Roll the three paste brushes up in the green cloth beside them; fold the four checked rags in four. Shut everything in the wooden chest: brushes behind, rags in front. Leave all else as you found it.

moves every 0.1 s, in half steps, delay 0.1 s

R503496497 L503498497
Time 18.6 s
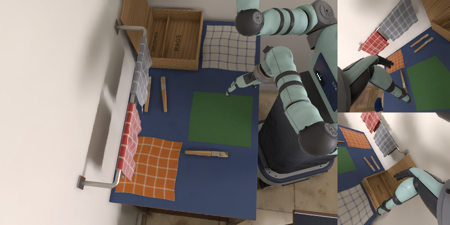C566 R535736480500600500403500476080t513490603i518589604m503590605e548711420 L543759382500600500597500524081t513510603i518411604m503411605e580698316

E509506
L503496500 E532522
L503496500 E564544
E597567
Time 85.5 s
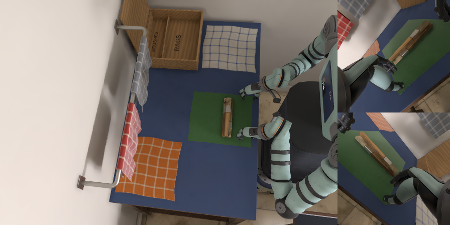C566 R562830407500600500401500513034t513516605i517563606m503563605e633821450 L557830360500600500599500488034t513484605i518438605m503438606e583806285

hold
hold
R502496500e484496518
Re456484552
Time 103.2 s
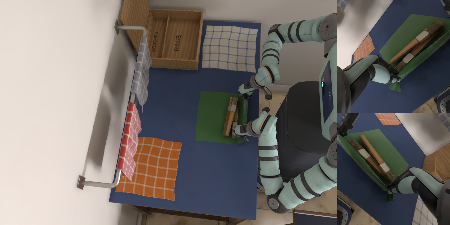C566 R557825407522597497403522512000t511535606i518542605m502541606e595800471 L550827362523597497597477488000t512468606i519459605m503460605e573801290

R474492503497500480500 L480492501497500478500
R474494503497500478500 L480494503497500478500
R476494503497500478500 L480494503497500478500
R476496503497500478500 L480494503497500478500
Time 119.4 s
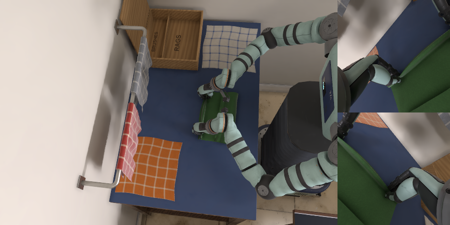C566 R512836413500600500401500512000t513526604i517539604m504539605e587798464 L505836369500600500599500488000t512469605i518458605m503459605e565797301

Rm500498499 Li498509496
Ri500496498
hold
hold
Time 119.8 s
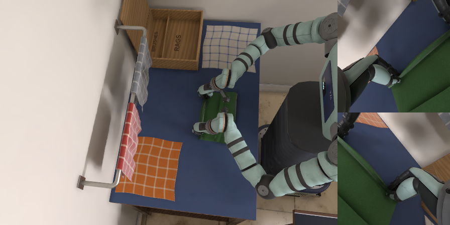C566 R512836413500600500401500512000t513527604i517539604m503538604e587798464 L505836369500600500599500488000t512469605i517457606m503459605e565797301

hold
Ri499495498
hold
Rm500498499
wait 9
R502500502t502514496i499492497m501496499 L502500498t503481493i500513495m501504498
R504494501t502515495i499491496m501496498 L504494498t503480492i499514494m501505498
R506486499t502516495 L506486497
R510476499i501490496m500496498 L510476497t502480492i495511495
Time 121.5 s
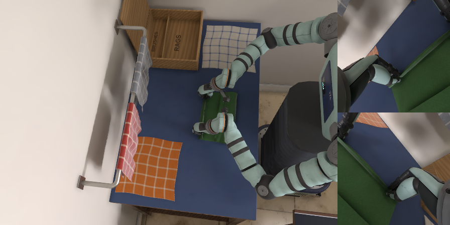C566 R512836413500600500401500512000t512528604i514540604m504538604e587798464 L506836369500600500599500488000t513468605i521460605m504459605e565797301

R512470500 L514470496
R512470500 L514468498
R512470500t502517494i502489495m501495497 L512470498i497513494m500506497
R514470500500500502500 L512472496500500502500
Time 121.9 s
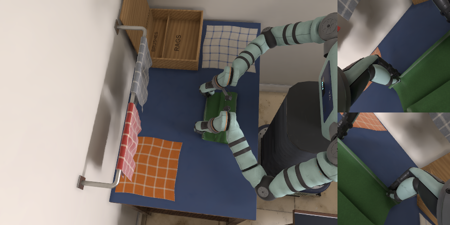C566 R514830412500600500401500512000t512528604i515540604m504537605e587798465 L508830369500600500599500488000t511467605i519459605m503459605e565797300

R516472500501500506500 L516472496501500504500e499496492
R520474497503500508500 L520474495501500508500e501498490
R522476497503500510500 L522476495499500510500
R524478499501500510500 L524478495499500510500
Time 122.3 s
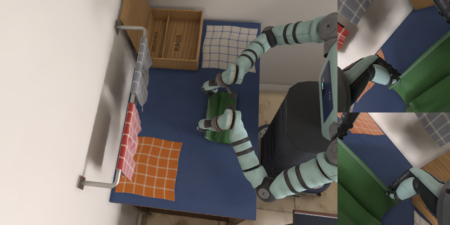C566 R517824412495600501401495512000t513528604i515540605m506538605e589799466 L511824368495600501599505488000t511467605i518458605m502459605e566798298

R526478499502500512500 L526478495502500512500
R526480499502500512500 L526480497502500512500
R528484498502500512500 L528484494502500512500
R528486496502500512500 L529486494502500512500
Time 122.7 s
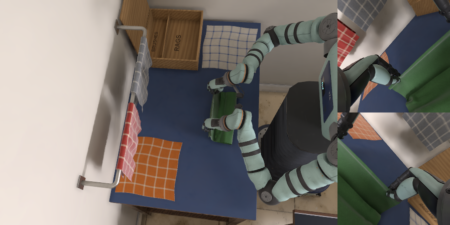C566 R523820411485599501402485512000t513528604i515540605m506538605e593801468 L517820368485599502598515488000t511467605i518458605m502459605e570800295

R530488496501500510500 L529488494502500512500
R532490498503500510500 L529490494502500512500
R532492498504500512500 L531492494499498510500e515508490
R532494496502500512500 L531494494499498510500
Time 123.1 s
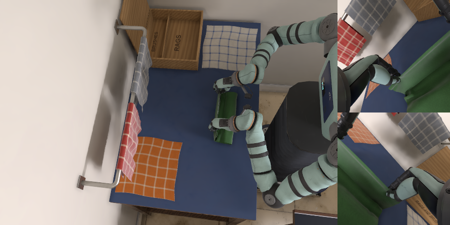C566 R529818411478597503403478512000t513528604i515540605m506538605e598803469 L523818367478597503597523488000t511467605i518458605m502459605e573802293

R532496498502500512500e519504510 L530496496502500512500
R532500498501500510500e518504512 L532500496502500512500
R532504496501500510500 L531504494501500510500
R530504496501500510500 L531506494501500510500
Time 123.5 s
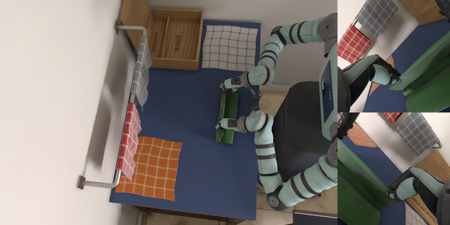C566 R535818410470595503405470512000t513528604i515540605m506538605e603805471 L529818366470595504594531489000t511467605i518458605m502459605e578805291

R530506498501500510500 L529508494499500510500
R530508498503500510500 L529510494499500510500
R530512496503500510500 L529512494501500510500
R528514496501500510500 L528514494501500510500
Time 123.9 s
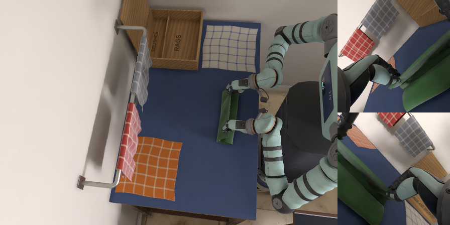C566 R541820409462593505408462511000t513528604i515540604m506538605e608807472 L535820365462593505592538489000t511467605i518458605m502459605e583807288

R526518499501500508500 L524518497501500508500e510500487
R524520499501500508500 L522520497501500508500
R520520499501500508500 L520520495501500508500
R516520500501500506500e507498509 L518518496501500506500
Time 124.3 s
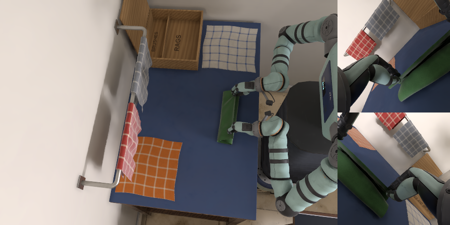C566 R546824409456590505411456511000t513528604i515540604m506538605e613808473 L540824365456590506589544489000t511467605i518458605m502459605e586807286

R512516498501500504500 L512514496499500504500
R508508499 L508510497499500504500
R504502499500500502500
hold
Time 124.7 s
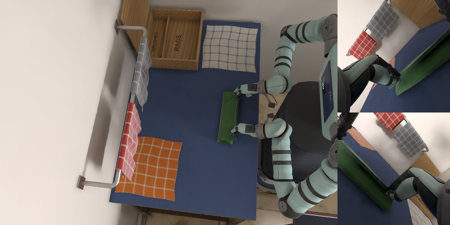C566 R548827408454588505412453511000t513528604i515540604m506538605e613808474 L542827365453588506588547489000t511467605i518458605m502459605e587808285

R502500502
hold
hold
Rm498495497 Li498513494m502505497
Rt501513496i501494497m498499498 Lt503486495i499508496m501502498
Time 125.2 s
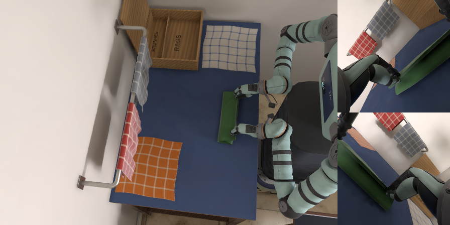C566 R548827408453588505412453511000t513528604i515540604m506538605e613808474 L542827365453588506588547489000t511467605i518458605m502459605e587808285

Rt501505499i502503500m499506500 Lt502497498i499498499m501495499
Rt500499501i502513502m499513501 Lt502505499i499491500m500491500
Ri501511501m499513501 Lt502507500i499491500m501491501
Rt499497501i501509500 Lt501507501i499492500m500493501
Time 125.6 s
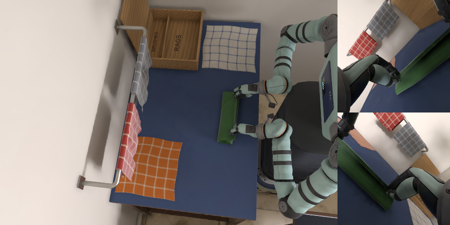C566 R548827409453588505412453511005t513529604i517547606m504547605e613808474 L542827364453588505588547489003t512468604i518453605m503452605e587808285

Ri500502499m500503500 Lt500503500i500497500m500497500
Lt500501500
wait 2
R504498499 L502498500
R510498499 L508500499
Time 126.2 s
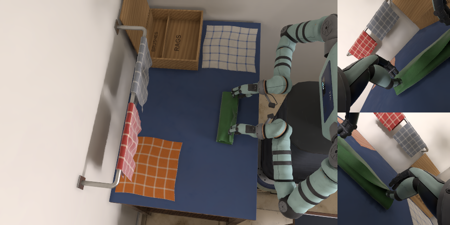C566 R548827409453588505412453511012t512527605i517552605m504552605e614808474 L542827364453588506588547489013t513473604i518448605m503448605e587808285

R516500498 L516500498
R518500498 L520500497
R518500498 L520502497
R518502498 L518502498
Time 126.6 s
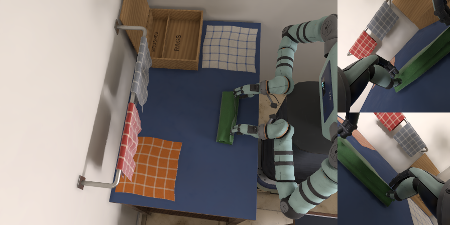C566 R551828408453588506412453511012t512527605i517552605m504552605e616809474 L545828364453588506588547489013t513473604i518448605m503448605e590809285

R518502496 L518502498e504500498
R518500496 L518502498
R518500498 L518500498
R518502498 L518500498
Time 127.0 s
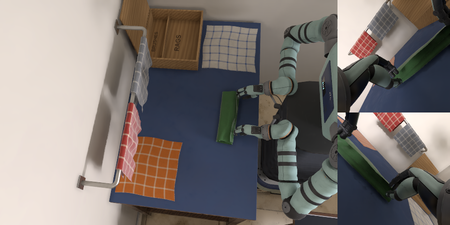C566 R555829408453588505412453511012t512527605i517552605m504552605e619809474 L549829364453588506588547489013t513473604i518448605m503448605e591810284

R518502498 L518502498
R518500498e504500501 L518502498
R518502498 L518500498
R518502498 L518502498
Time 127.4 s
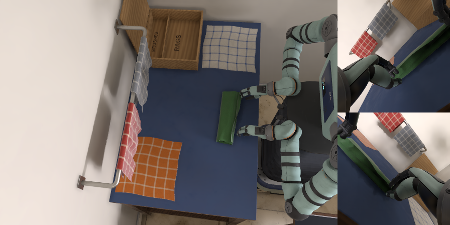C566 R558830407453588505413453511012t512527605i517552605m504552605e621810474 L552830363453588506588547489013t513473604i518448605m503448605e594811284

R518500498 L518502498
R518500498 L518500498
R518498498 L518498498
hold
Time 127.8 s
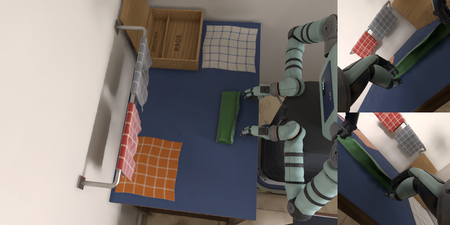C566 R562830407453588505412453511012t512527605i517552605m504552605e624811474 L556830363453588506588547489013t513473604i518448605m503448605e597811283

R504498499
L502498500
hold
hold
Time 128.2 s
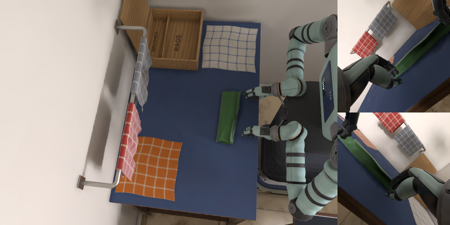C566 R563830407453588506412453511012t512527605i517552605m504552605e624811474 L557830363453588506588547489013t513473604i518448605m503448605e597812283

L499494492500504500500t500505500i500495500m500495500
L496490484500510498500t500508500i500492500m500492500e476474469
L493488475500518498500e463452448
L489486463500524498500e457432431
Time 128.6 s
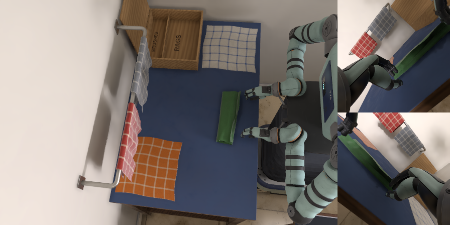C566 R563830407453588505412453511012t512527605i517552605m504552605e624811474 L556829360455589509587546482026t513480604i518442605m503441605e593806277

L486482455499528496500
L484480454499530496500i500499500
L484478456499530496500
L482480458498530496500e503402433
